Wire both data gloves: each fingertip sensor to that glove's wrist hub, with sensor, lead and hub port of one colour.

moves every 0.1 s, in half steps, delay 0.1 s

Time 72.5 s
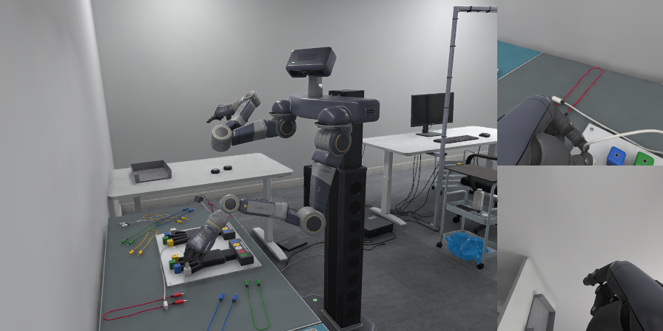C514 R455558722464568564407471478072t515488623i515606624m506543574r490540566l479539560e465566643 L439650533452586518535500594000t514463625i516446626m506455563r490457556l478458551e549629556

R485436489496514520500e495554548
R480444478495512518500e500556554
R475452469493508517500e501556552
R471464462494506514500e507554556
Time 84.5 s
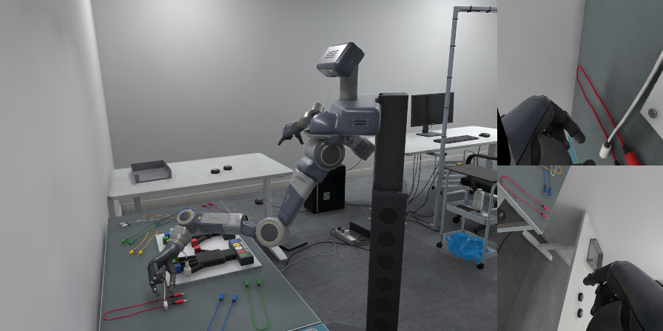C514 R547586705502576564400500503072t515488623i515606624m506543574r490540566l479539560e633592679 L426657497525568431594500533012t515472625i515434626m506456574r490460566l479461559e513620515

L492490518
L495510512
L501524501
L503518495
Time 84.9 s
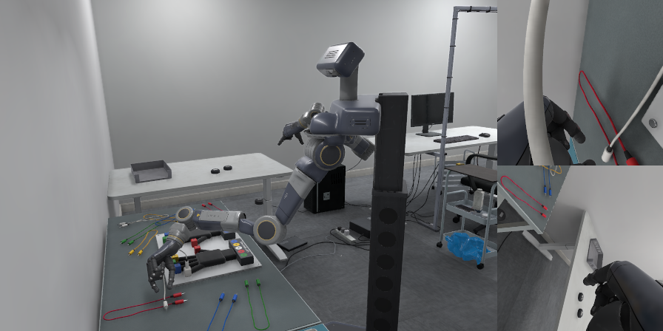C514 R547587705502576564400500503072t515488623i515606624m506543574r490540566l479539560e633592679 L425657500525568431594500533012t515472625i515434626m506456574r490460566l479461559e511619517

hold
L501500499
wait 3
L501500499
hold
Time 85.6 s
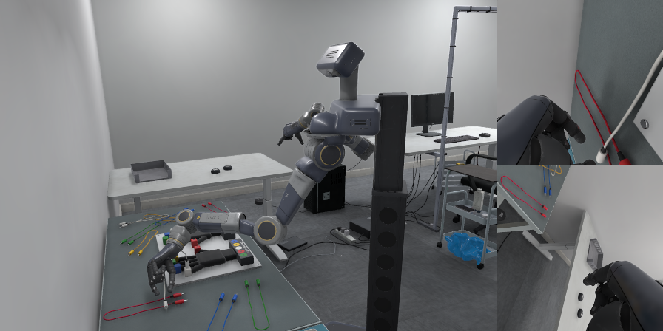C514 R547586705502576564400500503072t515488623i515606624m506543574r490540566l479539560e633592679 L425658500525568431594500533012t515472625i515434626m506456574r490460566l479461559e511619517

L503500500
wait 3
L501490499
L501482499
L499484501
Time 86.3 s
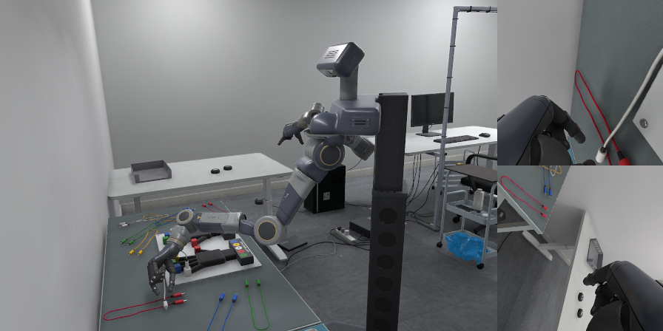C514 R547586705502576564400500503072t515488623i515606624m506543574r490540566l479539560e633592679 L425658500525568431594500533012t515472625i515434626m506456574r490460566l479461559e511619517

L500492503
L503506500
L502518496
L502514496
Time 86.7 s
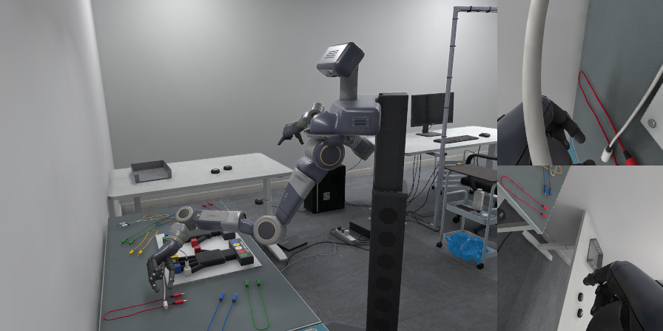C514 R547586705502576564400500503072t515488623i515606624m506543574r490540566l479539560e633592679 L425656500525568431594500533012t515472625i515434626m506456574r490460566l479461559e511619517

L503504497
hold
L501500499
L500500497t500499499i500503499
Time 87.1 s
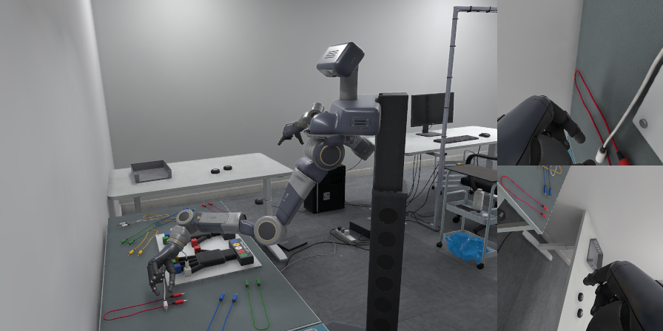C514 R547586705502576564400500503072t515488623i515606624m506543574r490540566l479539560e633592679 L425659500525568431594500533012t515472625i515434626m506456574r490460566l479461559e511619517

L503508489t500498500
L507516478i500502500
L508522476
L505522482
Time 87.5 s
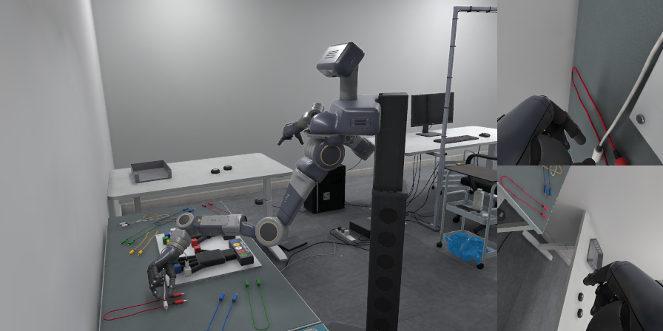C514 R547587705502576564400500503072t515488623i515606624m506543574r490540566l479539560e633592679 L426661498525568431594500534009t515470624i515436625m506456574r490460566l479461559e512620516

L502520490
L502516496
L501510499
L503508500
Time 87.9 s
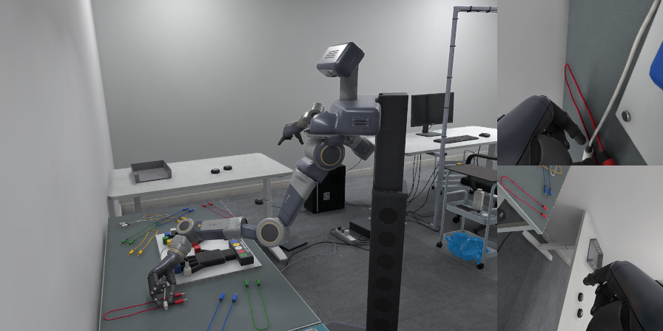C514 R547586705502576564400500503072t515488623i515606624m506543574r490540566l479539560e633592679 L426665495525568431594500533008t515470624i515436626m506456574r490460566l479461559e513620516

hold
hold
Lt502501500
Lt502502500
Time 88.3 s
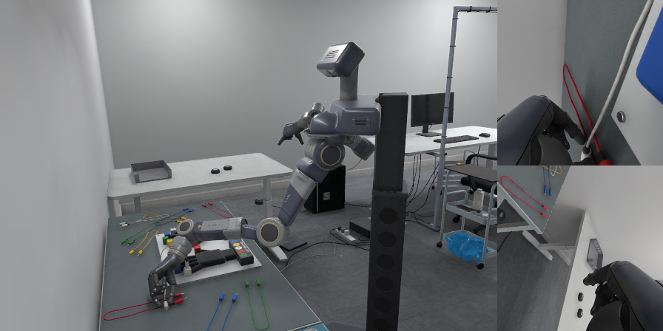C514 R547586705502576564400500503072t515488623i515606624m506543574r490540566l479539560e633592679 L426666495525568431594500533008t513469624i515436626m506456574r490460566l479461559e513620516

Lt503502500
Lt502497501i501507500
hold
Lt501496500i501507499
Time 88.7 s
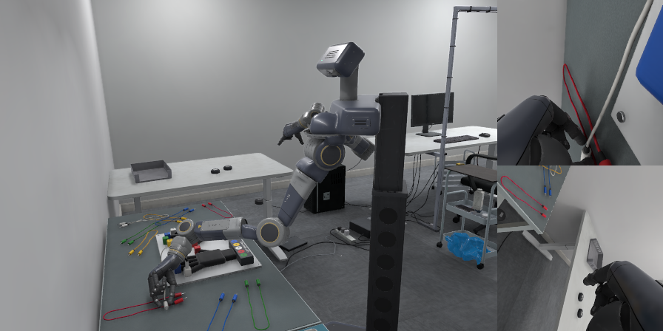C514 R547586705502576564400500503072t515488623i515606624m506543574r490540566l479539560e633592679 L426666495525568431594500533006t514468624i515438626m506456574r490460566l479461559e513620516

Lt501494500i501509499
Lt501494499
Lt501497499i501505499
Lt502489497i502512496m500500499r500500499l500500499
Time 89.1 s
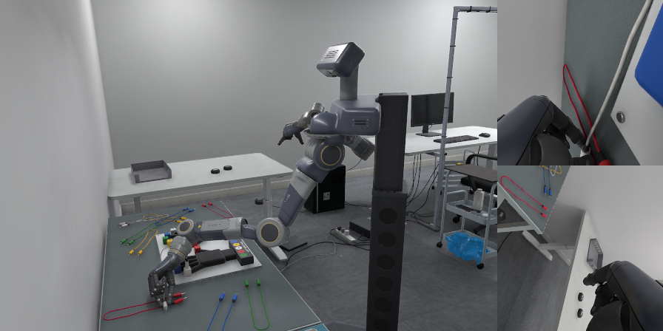C514 R547586705502576564400500503072t515488623i515606624m506543574r490540566l479539560e633592679 L426666495524568431594500533001t514465625i516442627m506456574r490460566l479461559e513620516

Lt502483495i503518494m500500497r500500497l501500497
Lt503481494i504521492
Lm500500497r500500497
Lm500500497r500500497l501500498
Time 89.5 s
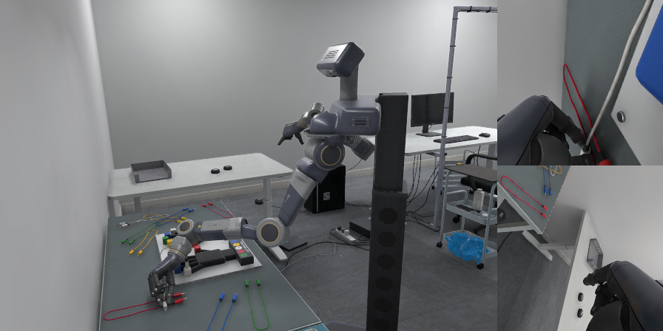C514 R547586705502576564400500503072t515488623i515606624m506543574r490540566l479539560e633592679 L426666495525568431594500534000t514463625i519443627m506456571r490460563l479461557e513620516

Lm500500497l500500498
Lt504483494m500500497r500500497l500500498
Lm500500497r500500497l500500498
hold
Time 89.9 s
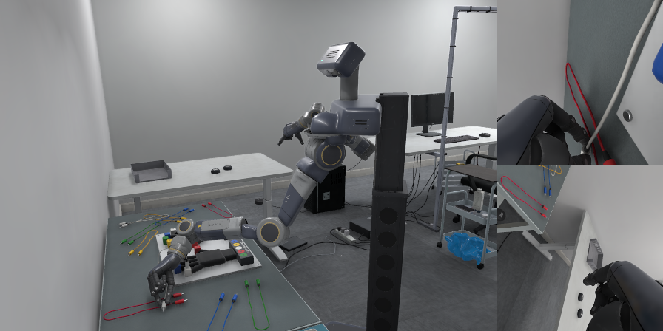C514 R547586705502576564400500503072t515488623i515606624m506543574r490540566l479539560e633592679 L426665494524568431594501534000t512462624i521444627m506456567r490460560l479461554e513620516

Lm500500497r500499498l500499498
hold
hold
Lt505485495i498518493m500499498r499499499l500499499
Lt505487496i497516494
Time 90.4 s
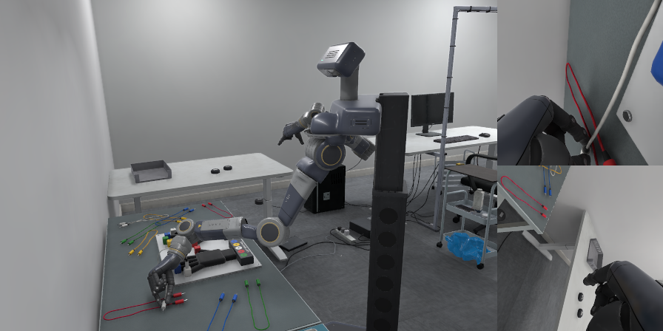C514 R547586705502576564400500503072t515488623i515606624m506543574r490540566l479539560e633592679 L426665495524568431594501534000t511462624i522444627m506456564r490459558l479460552e513620516

L503504503t505488496i498515494r500499499l500499499
L503498500t505489497i499514495r500499499
L500490497
L501488499t504489497i501513496r500498499
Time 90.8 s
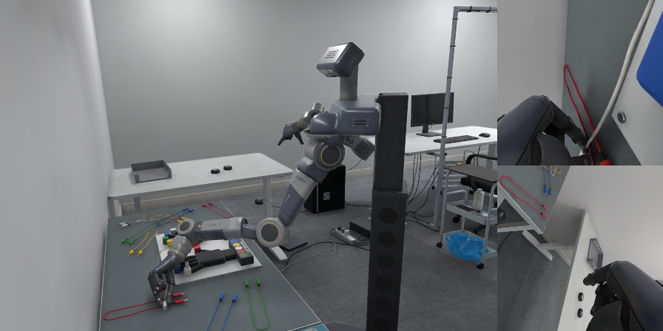C514 R547587705502577564400500503072t515488623i515606624m506543574r490540566l479539560e633592679 L426666495524568431594500533000t512464624i517443627m506455563r490459557l478459551e513620516

L501490499i502512496
Lt503489497r500499500
Lm500500501
hold
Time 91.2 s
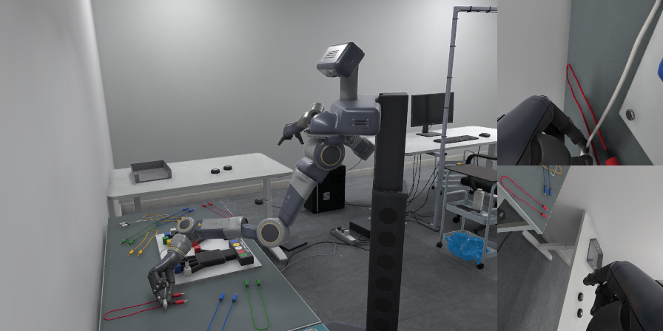C514 R547586705502576564400500503072t515488623i515606624m506543574r490540566l479539560e633592679 L426664495525568431594500533000t513465625i516443627m506455563r490457556l478458551e513620516

L501496499t503487496i502513495
L504484502t503484495i502516494
L509470508501502501500t503483495
L519460518508508503500m500500499
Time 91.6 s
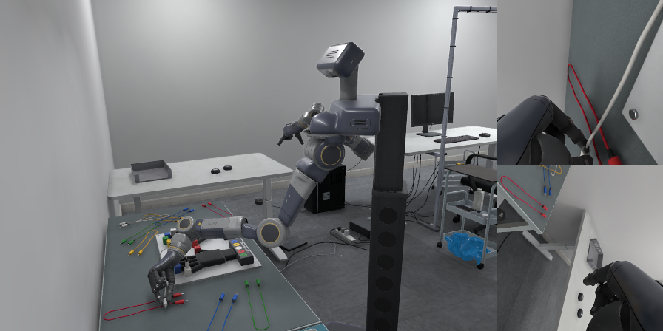C514 R547586705502576564400500503072t515488623i515606624m506543574r490540566l479539560e633592679 L427663495525568431594500533000t513465625i516444626m506455564r490457556l478458551e514621515

L527454527515514505500i503517494e539520487
L533456534521520505500
L537464539525524504500
L539470538527524503500
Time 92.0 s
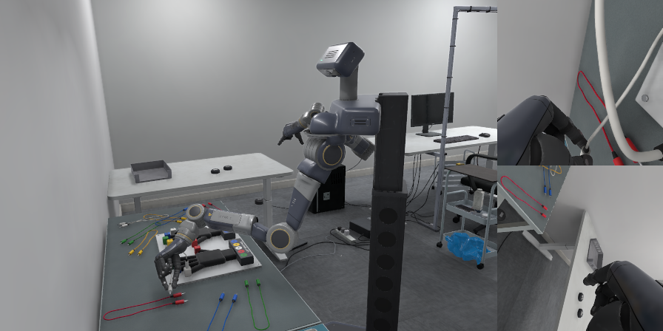C514 R547586705502576564400500503072t515488623i515606624m506543574r490540566l479539560e633592679 L431654502515576437597500523000t513464625i516443626m506455563r490457556l478458551e522625513

L536472537528524504500
L537476539528524504500
L537478539527524500500
L537480539528524499500
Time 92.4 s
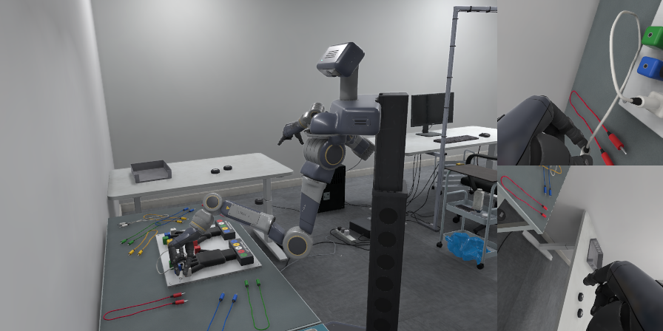C514 R547586705502576564400500503072t515488623i515606624m506543574r490540566l479539560e633592679 L438649510503587450600500507000t513465625i516444627m506455563r490457556l478458551e534630515

L536482537528524499500
L536484537527524497500
L537484539527526494500
L537486539529526493500
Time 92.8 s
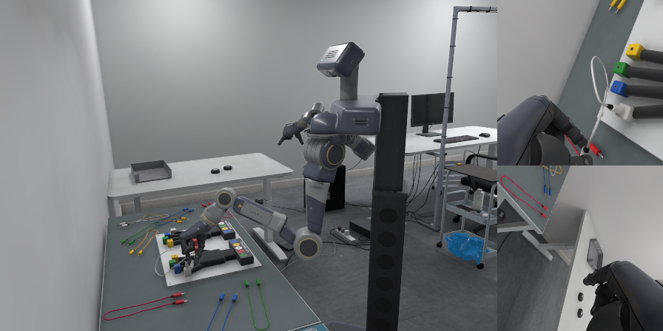C514 R547586705502576564400500503072t515488623i515606624m506543574r490540566l479539560e633592679 L447644521496596472599500486000t513465625i516444627m506455563r490457556l478458551e541632517

L535486539529524493500
L535486539527524492500
L535488539526524490500
L535488539526524487500
